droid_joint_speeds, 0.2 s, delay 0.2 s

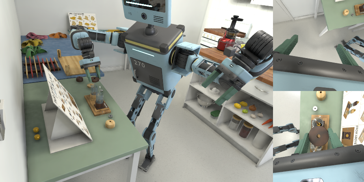R joints 124 50 -91 116 -76 64 -16, 468 -119 192, 8 48 -87, 99 -17 0, 51. L joints 117 67 -40 69 95 -115 -40, 497 527 389, 33 -39 -86, -76 -65 0, 110. Torso joints 403. Base. Camera 1127 622 678, -73 -48 -49, -60 80 11

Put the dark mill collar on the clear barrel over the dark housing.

[0.00, -0.01, 0.00, -0.01, 0.00, 0.00, 0.00, 0.62, 0.00, 0.00, 0.00, -0.02, -0.01, 0.00, -0.01, 0.00, 0.000, 0.000, 0.000, 0.00]
